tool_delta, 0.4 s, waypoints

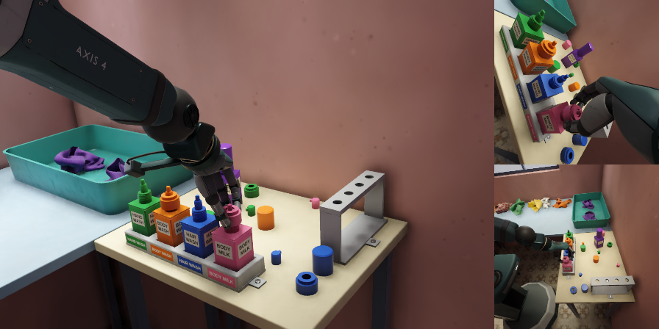R -57 348 691, 23 97 -4, 20 -1 98, 31, tips 14 23 124, 24 69 125, 7 70 125. Base. Camera 1269, -3 35 93, 100 7 0

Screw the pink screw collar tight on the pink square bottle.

R498499501499556582483t502513497i499494499m499493498 B500500500
